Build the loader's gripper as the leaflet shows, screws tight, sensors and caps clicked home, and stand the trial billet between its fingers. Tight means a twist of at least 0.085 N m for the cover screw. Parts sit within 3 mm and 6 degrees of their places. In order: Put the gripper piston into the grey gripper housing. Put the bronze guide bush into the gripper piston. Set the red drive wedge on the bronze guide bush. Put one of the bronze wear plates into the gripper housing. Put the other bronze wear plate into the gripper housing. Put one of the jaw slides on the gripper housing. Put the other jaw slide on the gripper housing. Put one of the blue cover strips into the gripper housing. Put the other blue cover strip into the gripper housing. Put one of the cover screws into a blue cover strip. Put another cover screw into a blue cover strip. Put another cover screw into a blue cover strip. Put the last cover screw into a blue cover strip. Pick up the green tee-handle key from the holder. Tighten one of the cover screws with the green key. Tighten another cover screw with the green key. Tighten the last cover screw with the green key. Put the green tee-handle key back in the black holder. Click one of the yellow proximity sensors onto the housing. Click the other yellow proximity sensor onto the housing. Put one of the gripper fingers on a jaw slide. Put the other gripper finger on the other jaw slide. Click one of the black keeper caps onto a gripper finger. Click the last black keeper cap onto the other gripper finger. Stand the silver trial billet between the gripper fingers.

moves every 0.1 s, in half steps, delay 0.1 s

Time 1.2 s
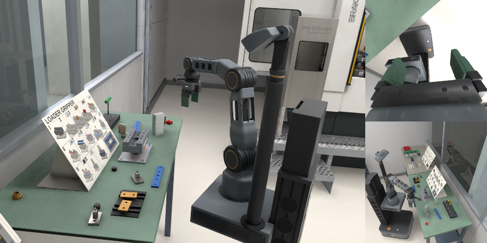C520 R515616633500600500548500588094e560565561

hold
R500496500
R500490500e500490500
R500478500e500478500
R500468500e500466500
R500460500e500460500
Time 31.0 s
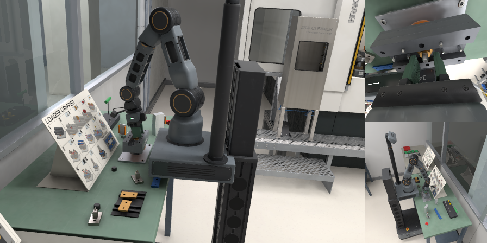C520 R458640581520598498508500600031e483515567

R497464506500500500513
R506452528500502502500
R519448555502506502500
R528464586502512504500
R533484606502514504500
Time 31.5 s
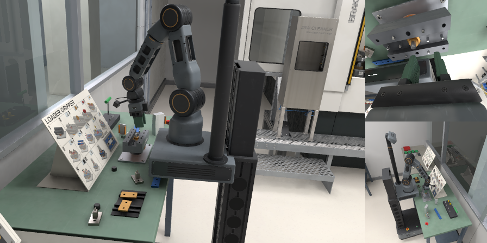C520 R461629592518598498513499599042e495511565

R534496615504516504500
R534500617504516504500
R535500619504516504500
R535500619504516504500
R535502619505516506500
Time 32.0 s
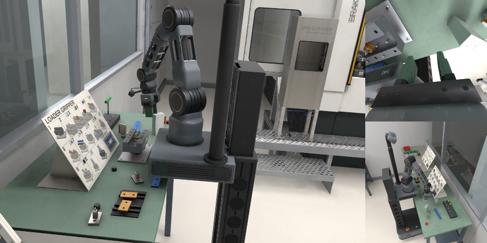C520 R471628624513599498528498596044e495514578

R534502617505516506500
R534500617504516504500
R534500617502516504500
R535502619503516506500
R535502619505516506500
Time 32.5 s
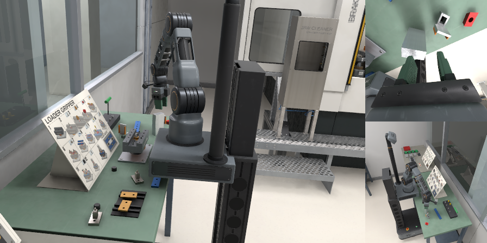C520 R481628656508600498542498591044e496521596

R535504619505516506500
R532510616503516506500
R526544594503516506500
R518582569503516506500
R509598537503514506500
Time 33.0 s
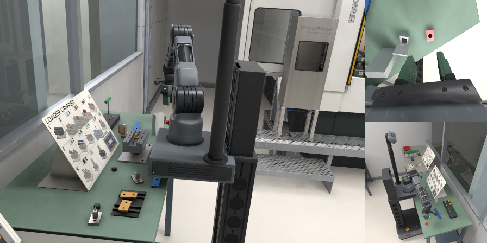C520 R489637682502600499555499584044e499536615

R503592514502510504500
R498568502502506502500
R498544500
R498524500
R500512500
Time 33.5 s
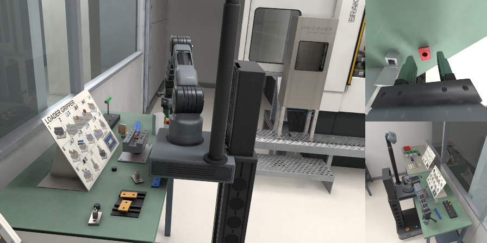C520 R489653684500600500559500581044e498545622

hold
hold
hold
R500510496500500502495
R499520492
R501528492
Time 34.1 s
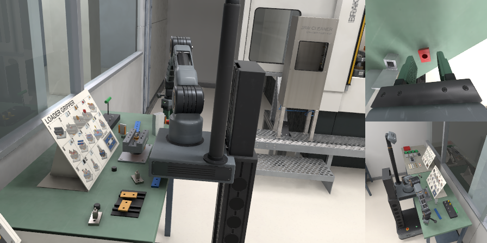C520 R489655683500600500559500581044e498546622

R501528494
R500524496
R500518500500502500500
hold
hold
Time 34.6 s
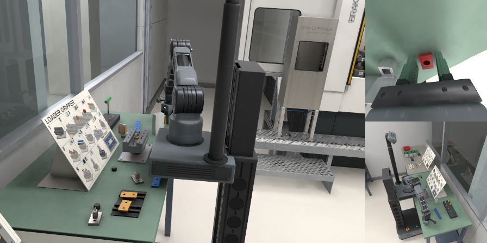C520 R490661682500600500560500580039e498549624

hold
R500500500500500500473
hold
hold
hold
hold
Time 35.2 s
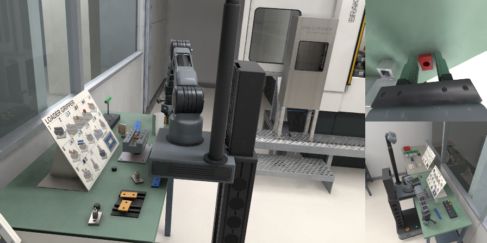C520 R490661682499600500560500580028e498549624

hold
hold
hold
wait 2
R500486498
R500474498
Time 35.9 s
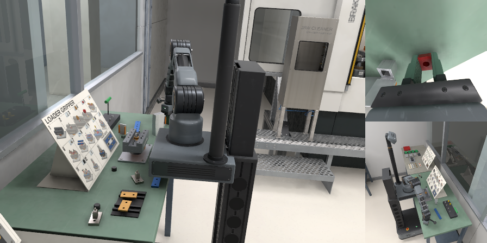C520 R490660682499600500560500580023e498549624

R500472500
R500476502
R500486500
R500494500
R498498500
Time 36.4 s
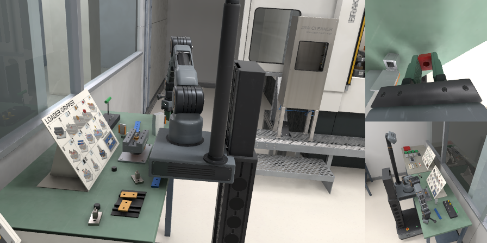C520 R490655682499600500560500580023e498545622

hold
R500498500
hold
hold
hold
B496500503
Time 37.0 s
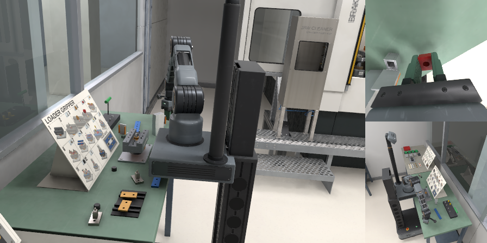C520 R490654682499600500560500580023e498545622

B485500514
R502500500 B470499529
R502500500500498500500 B457498543
B448498550
B444497552
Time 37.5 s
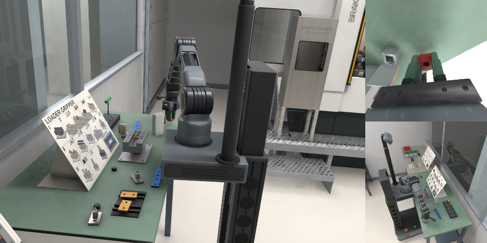C520 R492655678500600500551500586023e508546618

B446497552
B453498545
R498500498 B463499533
B477499520
R498500500
